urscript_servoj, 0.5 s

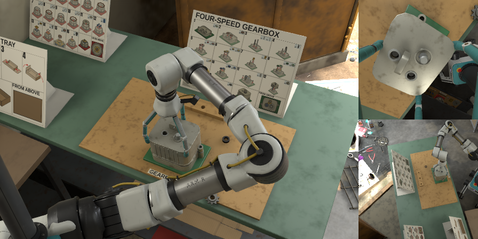R joints 48 113 -18 118 -67 94 62, 387 -417 122, 0 -1 -100, -74 68 0, 144, tips 0 -79 199, 66 40 200, -67 40 200. Torso joints 144. Base. Camera -397 -289 1157, 63 -13 -77, -27 -96 -7
servoj([0.8316, 1.9676, -0.3094, 2.0628, -1.1613, 1.6330, 1.0802])
rq_move(45)
set_thumb([0.000, -0.079, 0.199])
set_index([0.066, 0.040, 0.200])
set_middle([-0.067, 0.040, 0.200])
set_torso([0.144])
set_base([0.000, 0.000, 0.0000])

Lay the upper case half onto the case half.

servoj([0.8426, 1.9654, -0.3341, 2.0767, -1.1750, 1.6165, 1.0859])
rq_move(66)
set_thumb([-0.001, -0.062, 0.202])
set_index([0.046, 0.026, 0.202])
set_middle([-0.047, 0.026, 0.202])
set_base([0.000, 0.000, 0.0001])
